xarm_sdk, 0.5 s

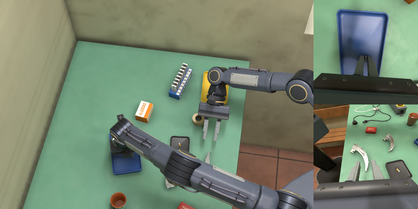R 467 212 95, -62 52 -59, 66 76 -2, 28. L 585 495 22, 6 -3 -100, -37 -93 0, 9. Camera -254 717 1807, 47 -20 -86, -47 -88 -5
right.set_servo_cartesian([466.8, 211.5, 95.0, -177.9, -53.9, 137.4])
right.set_gripper_position(219)
left.set_servo_cartesian([584.9, 494.8, 21.9, 180.0, -4.0, -21.8])
left.set_gripper_position(69)

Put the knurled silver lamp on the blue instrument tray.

right.set_servo_cartesian([466.7, 211.5, 95.1, -178.0, -53.9, 137.4])
left.set_servo_cartesian([566.7, 485.1, 65.7, 179.9, -4.0, -21.8])
left.set_gripper_position(348)
